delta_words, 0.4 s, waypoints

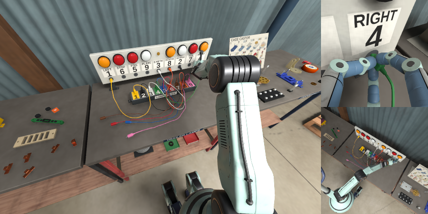R 295 448 808, 27 31 91, 85 36 -38, 4, tips 0 -5 143, 12 4 145, -12 4 145. Base. Head -18 50. Camera 567, 0 76 65, 100 0 0

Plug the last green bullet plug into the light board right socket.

R down 1 near 1 tipaway 0 open 2t500497500i502500500m498500500 E500500
